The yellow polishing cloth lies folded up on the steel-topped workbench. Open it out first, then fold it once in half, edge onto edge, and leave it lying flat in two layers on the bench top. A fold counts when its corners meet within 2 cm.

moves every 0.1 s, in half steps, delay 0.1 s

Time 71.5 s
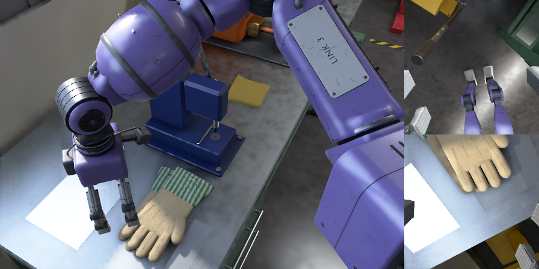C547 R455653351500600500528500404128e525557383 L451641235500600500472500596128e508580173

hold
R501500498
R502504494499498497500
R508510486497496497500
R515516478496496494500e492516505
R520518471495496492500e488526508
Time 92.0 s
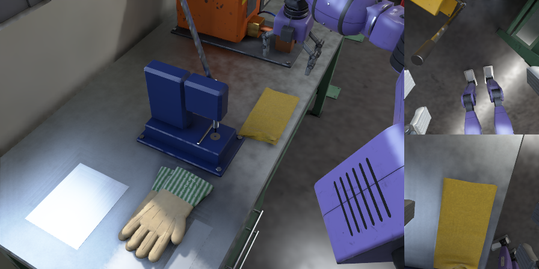C547 R563659474505599509587500451128e606600398 L451641235500600500472500596128e508580173

R498522478496498500481
R496546455490498503461
R497554447490500505500
R497550447490500503460
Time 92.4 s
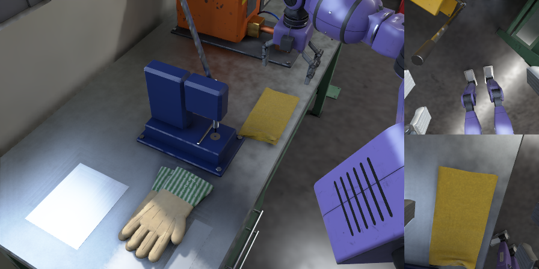C547 R563666468504600505588499452124e608603396 L451641235500600500472500596128e508580173

R497550447489498502460
R496552449488498504460
R496554454490500505474
R496554460490500503487
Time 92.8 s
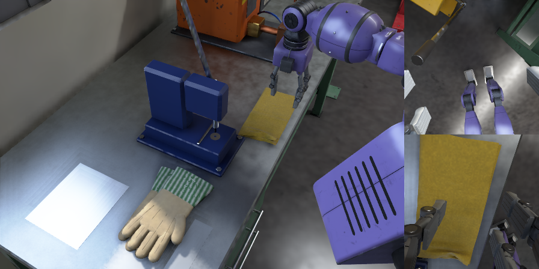C547 R562677456501600497588497453057e614609393 L451641235500600500472500596128e508580173

R499554476
R499554491
R501540498
R502522501
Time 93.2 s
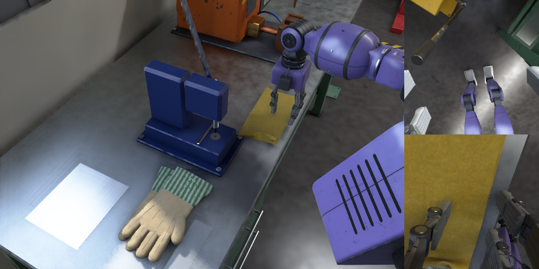C547 R562689451501600493588496453053e615616391 L451641235500600500472500596128e508580173

R501508503
hold
R503504508
R509504514
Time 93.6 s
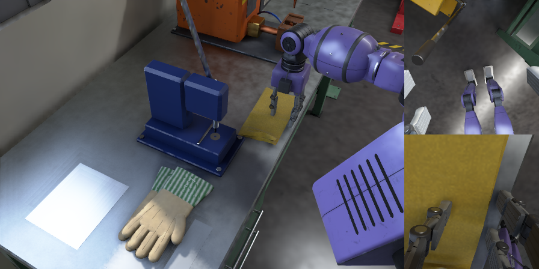C547 R562691452500600494588497453053e614618391 L451641235500600500472500596128e508580173

R512502518
R511502517
R506504511
hold
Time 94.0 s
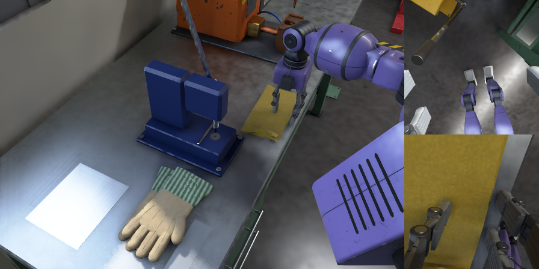C547 R564691455500600494588497453053e613618392 L451641235500600500472500596128e508580173

hold
R497502503499500497491
R493502506497500497481
R489502506497500497500
R489502506499500497478
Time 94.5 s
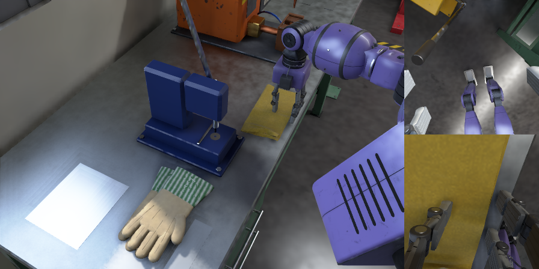C547 R563691456501600493588496453052e611617393 L451641235500600500472500596128e508580173

R494502504500500496500
R497502501498500495500
R497502501
hold
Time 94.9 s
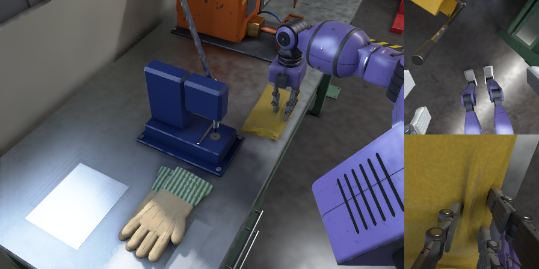C547 R561691457504600492588493453031e608617394 L451641235500600500472500596128e508580173

hold
hold
R497502501503500499490
R495504502503500499490
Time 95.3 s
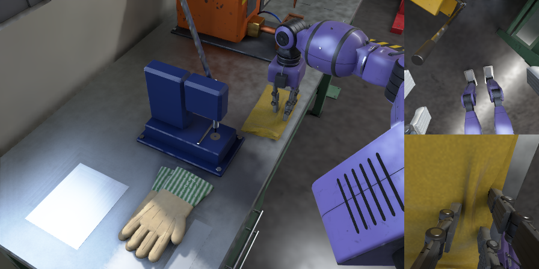C547 R561691457504600492588493453030e608617395 L451641235500600500472500596128e508580173

R494504504501500498490
R492504505499500497500
R492504503501500498490
R494504504503500503490
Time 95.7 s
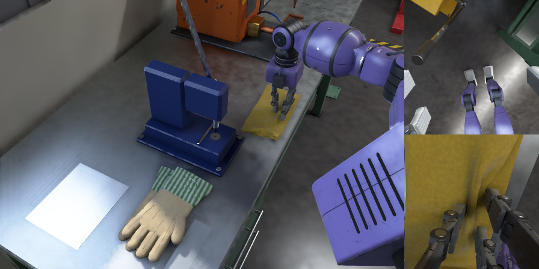C547 R560691458505600493588492453020e606617395 L451641235500600500472500596128e508580173

R495504502505500508490
R495504502506500511490
R497500501503500508495
R499496502501500503495
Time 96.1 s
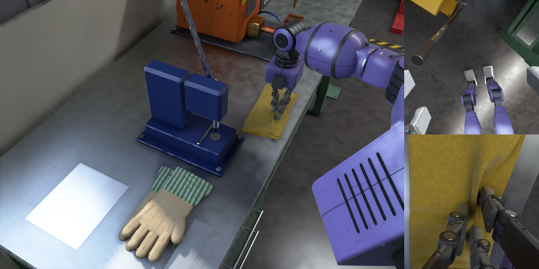C547 R559691458500600496588498453011e609618394 L451641235500600500472500596128e508580173

R494486504503500499495
R489476506507500498500
R484470507
R479468509
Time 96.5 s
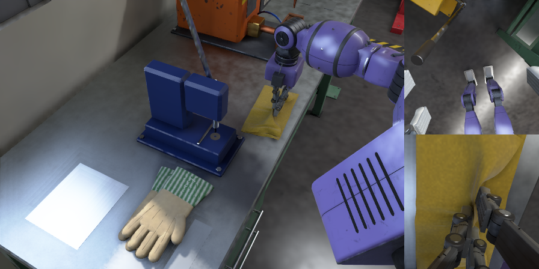C547 R557689459500600499588500453001e610617394 L451641235500600500472500596128e508580173

R475470514
R475476514
R476480512
R479486509
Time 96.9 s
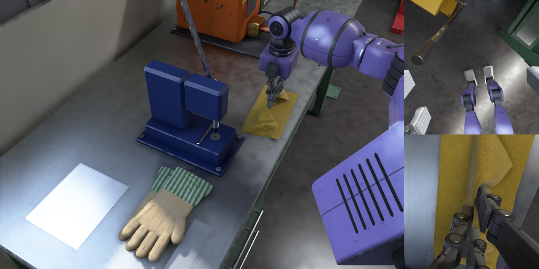C547 R552682462500600500588500453001e606614396 L451641235500600500472500596128e508580173

R487492506
hold
hold
hold
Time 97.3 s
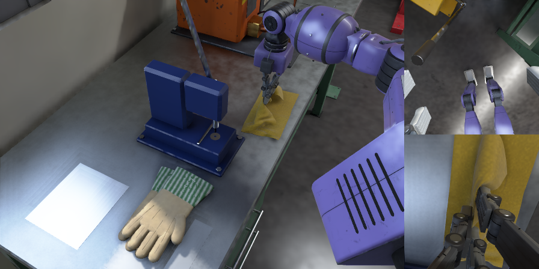C547 R549680463500600500588500453001e603613398 L451641235500600500472500596128e508580173

hold
R489496506
R475492514
R464492520503500499500
R459496523
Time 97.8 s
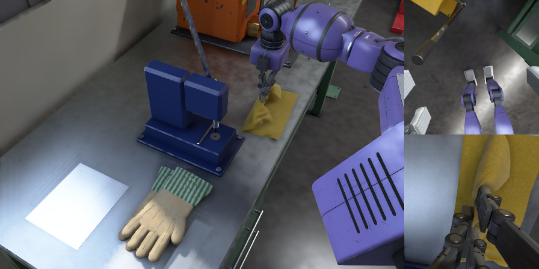C547 R546679465500600500588500453001e600612399 L451641235500600500472500596128e508580173

R452502524502500501500
R449510525
R451520526502500501500
R454528525504500501500
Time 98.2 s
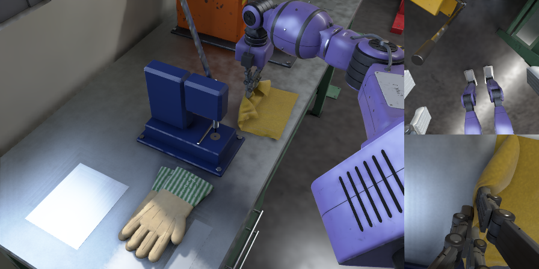C547 R535680470499600501588501453001e588613402 L451641235500600500472500596128e508580173

R462534520
R470536516
R478534513503500499500
R484528509
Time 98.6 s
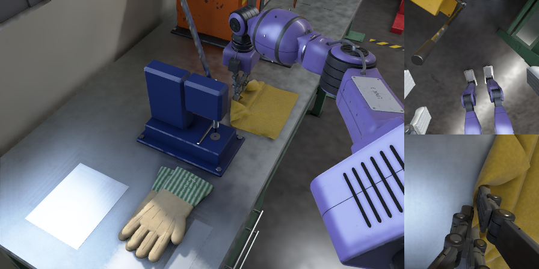C547 R527688475499600502588502453001e576617404 L451641235500600500472500596128e508580173

R492518505502500501500
R494506504502498501508
R495500502
R492498503500500500513
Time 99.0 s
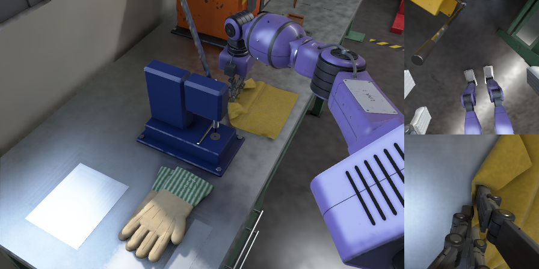C547 R525691476499600503588502453001e571619404 L451641235500600500472500596128e508580173

R492498503
R492498503500500500525
R492496505
R489492506500500500512
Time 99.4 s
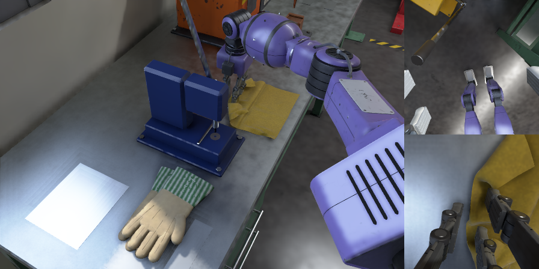C547 R523691477499600503588502453028e569619404 L451641235500600500472500596128e508580173

R489480506
R492468505502500501512
R507450505
R526438506501502498523
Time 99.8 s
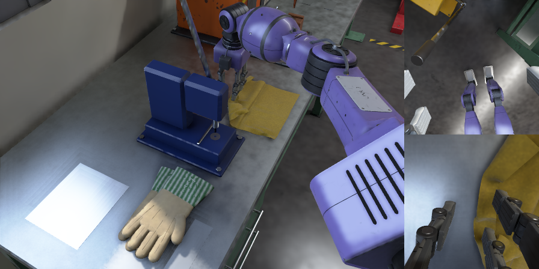C547 R522685478499600504588503453047e566616404 L451641235500600500472500596128e508580173

R544438508501502496500
R554444510503500497533
R558448512503500497500
R560448512503502497533
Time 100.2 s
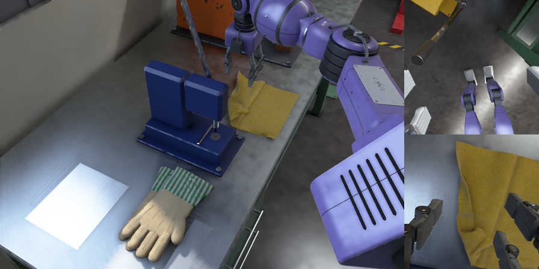C547 R532672480501600506588502453082e574609405 L451641235500600500472500596128e508580173

R560448510501502496500
R558448510501500496533
R558448512503500497500
R554450510503502497500
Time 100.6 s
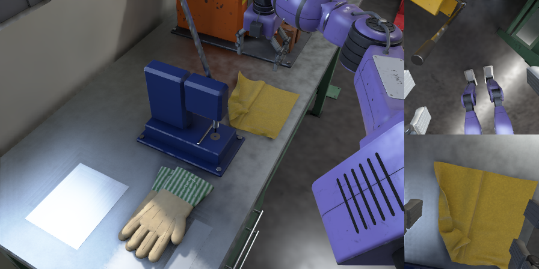C547 R545660482503600508588501452122e583602404 L451641235500600500472500596128e508580173

R532470506
R510492502501500498500
hold
hold
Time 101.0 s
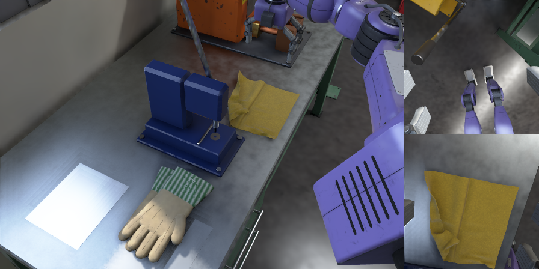C547 R551654484505599509588500452128e587598404 L451641235500600500472500596128e508580173

R492520486497488501480
R486538471497474503460
R483544466497470503500
R481542467494470504460
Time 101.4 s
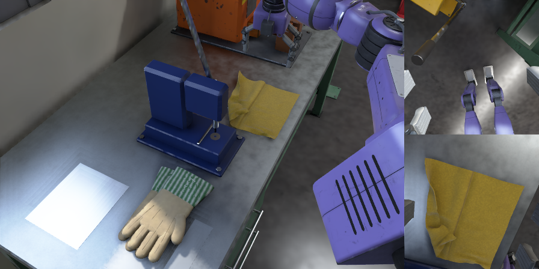C547 R549660480503600508593501463127e590601403 L451641235500600500472500596128e508580173

R481542465494470504460
R481542465496470505460
R483542466497470503460
R483542468495470502460
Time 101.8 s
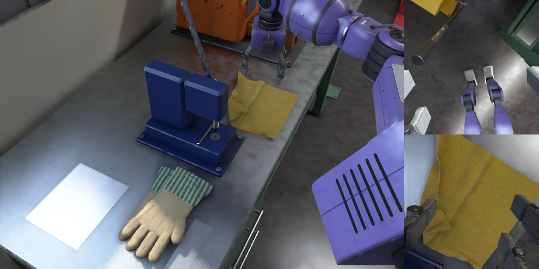C547 R544669472498600505599502486087e595607401 L451641235500600500472500596128e508580173

R483542468494470504460
R483544468494470504460
R484544470497472503465
R487546473497476503483
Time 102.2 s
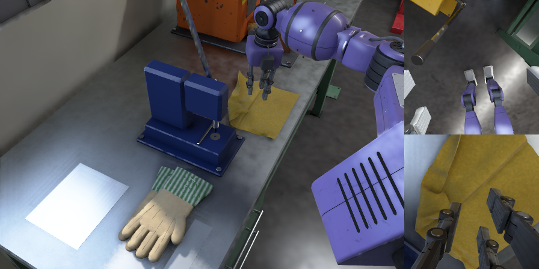C547 R540679464495600501599504509024e597613400 L451641235500600500472500596128e508580173

R495552485497486503500
R498554495
R499540497
R498524499500500500508
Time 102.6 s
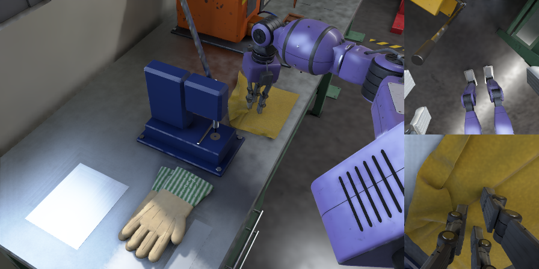C547 R539690461494600499598506518012e597619399 L451641235500600500472500596128e508580173

R494508500501500496500
R485502499502500494526
R479502498
R479502498499500497540
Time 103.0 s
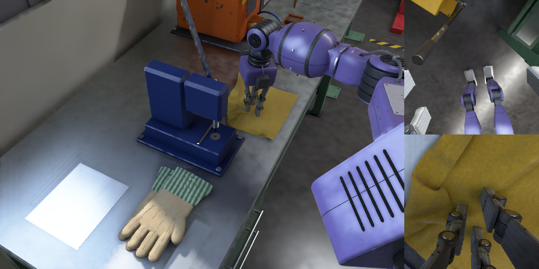C547 R537691461497600500598503518015e595620399 L451641235500600500472500596128e508580173

R481504499501500498535
R483506500501502498535
R483508500
R483508500499500502521
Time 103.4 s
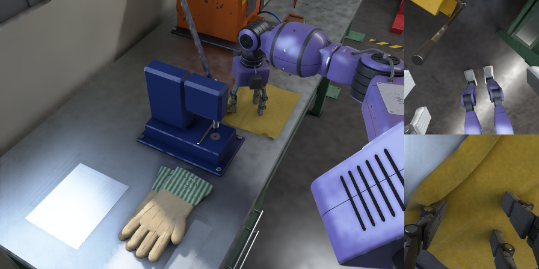C547 R533692461498600500598502518072e592620400 L451641235500600500472500596128e508580173

R485508499
R487508499500500500517
R487508499
R489508500499500502513
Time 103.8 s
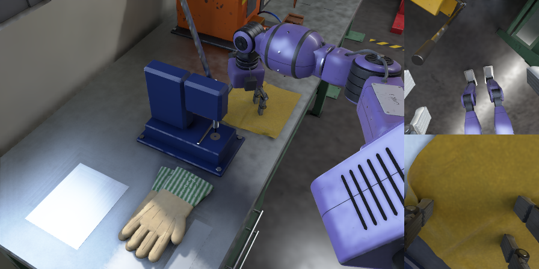C547 R530693461499600499598501518098e589620401 L451641235500600500472500596128e508580173

R489508500
R489508500501500503510
R491510501
R493510502500500500508
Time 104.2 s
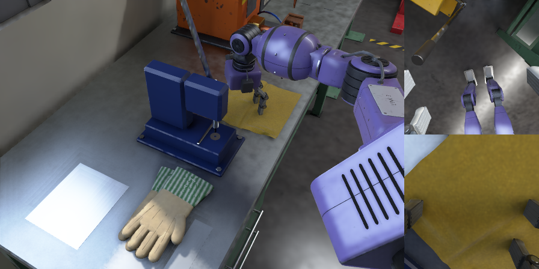C547 R527695460498600500598502518116e587621401 L451641235500600500472500596128e508580173

R493510502
R493508502499500502504
hold
R496500499
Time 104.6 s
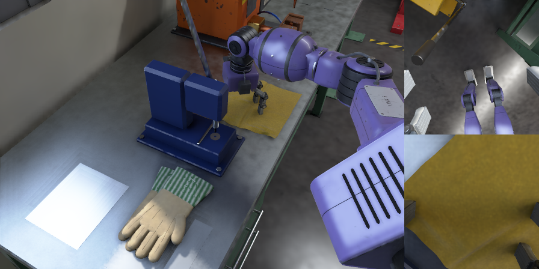C547 R526696461498600500598502518127e585622401 L451641235500600500472500596128e508580173

R486498497
R474494496
R470484495500500500500
R472472496
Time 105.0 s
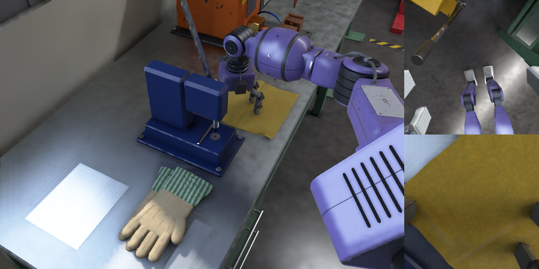C547 R522695460498600499598502518126e583622401 L451641235500600500472500596128e508580173

R490452505502506501500
R515434517503514499500
R541426533503524499500
R557428546504536500500
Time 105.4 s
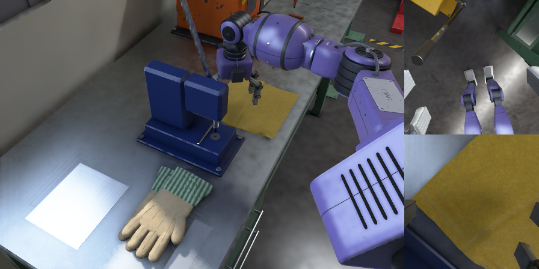C547 R522683462498600501599502511126e583617403 L451641235500600500472500596128e508580173

R564430550505540498500
R566430551506540496500
R563430552506540496500
R563430552506542496500
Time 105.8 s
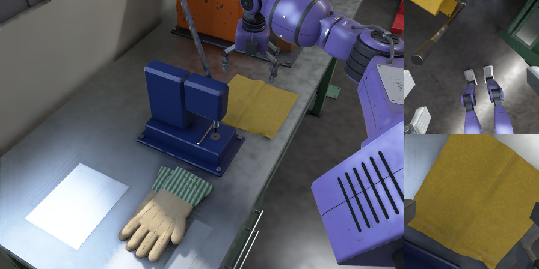C547 R536667474501600505598500480126e587608403 L451641235500600500472500596128e508580173

R563428552508542497500
R559434548507538498500
R534460528504522500500
R512490509
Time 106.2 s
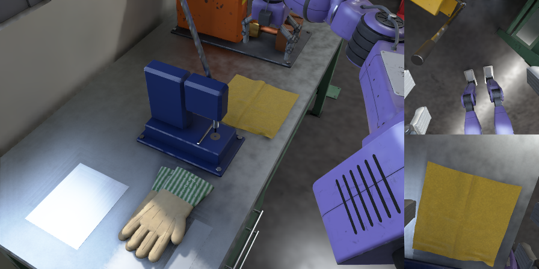C547 R549652484504600509588501452126e585599404 L451641235500600500472500596128e508580173

hold
hold
R500500500501500498500
R500500500
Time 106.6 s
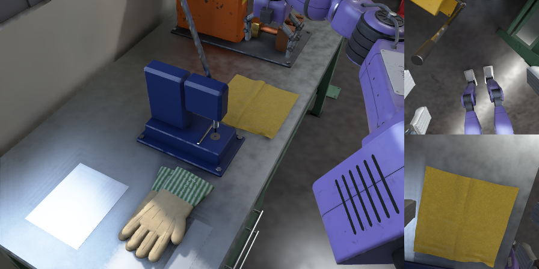C547 R550652485505599509587501451126e585598404 L451641235500600500472500596128e508580173

R504516484498500499481
R515544456495500502500
R525564435494502504460
R529568430494502504500
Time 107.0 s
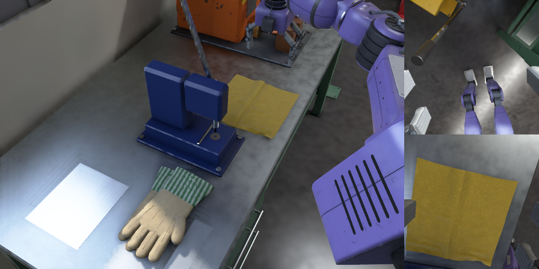C547 R552658478504600507587500451126e591601403 L451641235500600500472500596128e508580173

R527568429494502504460e575540467
R524568428493502506460e566538468
R524568432492500505460
R524570437492500503474
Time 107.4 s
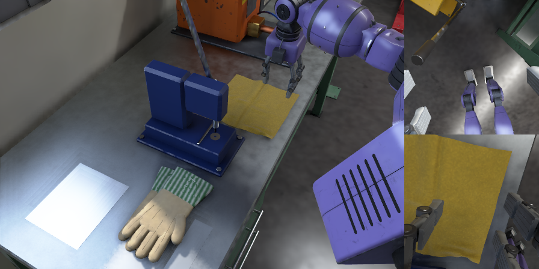C547 R558673463501600504586501450068e608610396 L451641235500600500472500596128e508580173

R517568451494502504484
R507566475
R503554493
R501536498
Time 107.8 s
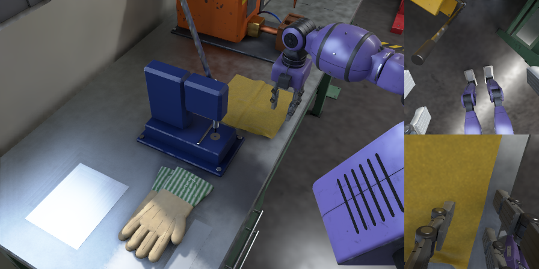C547 R561688454499600501586501449045e616619390 L451641235500600500472500596128e508580173

R501518498
hold
R500502500
hold
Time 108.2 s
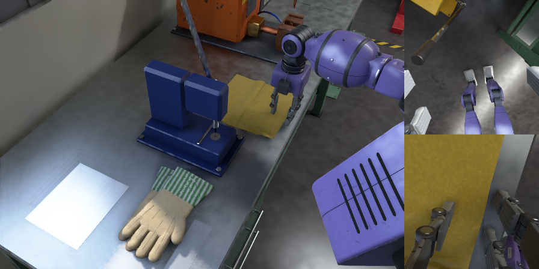C547 R561691454499600501586501449045e615621389 L451641235500600500472500596128e508580173

hold
R497502503498500499492
R493502506499500497484
R492502505
R490502505500500500476
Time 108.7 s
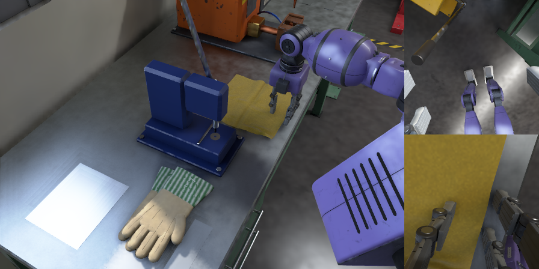C547 R560691455500600500586500449040e614621390 L451641235500600500472500596128e508580173

R492502505498500499500
R492502505499500497490
R492502505
R492502505500500500494
